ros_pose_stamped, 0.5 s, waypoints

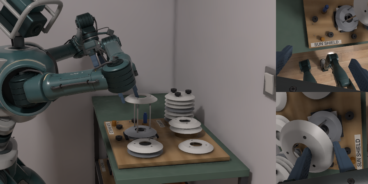R 413 -88 173, 33 -2 -95, -94 5 -33, 43. L 344 110 240, 28 -29 -92, -38 -91 17, 110. Base. Camera 77 -1545 582, 24 94 -25, 97 -24 0
right_pose: {position: {x: 0.4131, y: -0.0884, z: 0.1725}, orientation: {x: -0.679, y: 0.716, z: -0.121, w: 0.113}}
right_gripper: {position: 0.0425}
left_pose: {position: {x: 0.3437, y: 0.1102, z: 0.2399}, orientation: {x: 0.963, y: -0.176, z: 0.166, w: 0.120}}
left_gripper: {position: 0.1100}
base: {forward: 0.0000, left: 0.0000, turn_left: 0.000}

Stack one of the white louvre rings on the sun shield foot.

right_pose: {position: {x: 0.4132, y: -0.0884, z: 0.1618}, orientation: {x: -0.679, y: 0.716, z: -0.121, w: 0.113}}
right_gripper: {position: 0.0276}
left_pose: {position: {x: 0.3438, y: 0.1103, z: 0.2400}, orientation: {x: 0.963, y: -0.176, z: 0.166, w: 0.120}}
base: {forward: 0.0000, left: 0.0001, turn_left: 0.000}
